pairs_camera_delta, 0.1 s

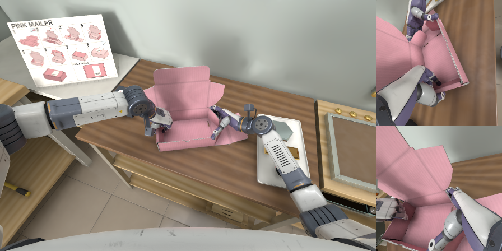R 79 -9 745, -90 34 27, -6 -71 70, 96, tips 15 -36 106, 21 130 107, 4 130 108, -12 131 104, -31 125 83. L -122 24 741, -31 53 79, -88 15 -44, 4, tips 16 -36 123, 16 -66 124, 6 -45 65, -10 -42 58, -22 -41 53. Base. Head 0 55. Camera 658, 0 -58 -81

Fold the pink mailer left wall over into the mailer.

R: position x=-1 y=+3 z=+4 rotation rx=+0.7 ry=-0.1 rz=+0.0 thumb thumb_x=-11 thumb_y=+5 thumb_z=+3 index index_x=+0 index_y=-1 index_z=+1 middle middle_x=+0 middle_y=+0 middle_z=+0 ring ring_x=+0 ring_y=+0 ring_z=+0 little little_x=+0 little_y=+0 little_z=+0 | L: position x=+2 y=+0 z=+1 rotation rx=-0.6 ry=-0.9 rz=+0.2 grip=-4 thumb thumb_x=+2 thumb_y=-14 thumb_z=-6 index index_x=+2 index_y=+9 index_z=-3 middle middle_x=+0 middle_y=+0 middle_z=+0 ring ring_x=+0 ring_y=+0 ring_z=+0 little little_x=+1 little_y=+0 little_z=-1 | base forward=+0 left=+0 turn_left=+0.0
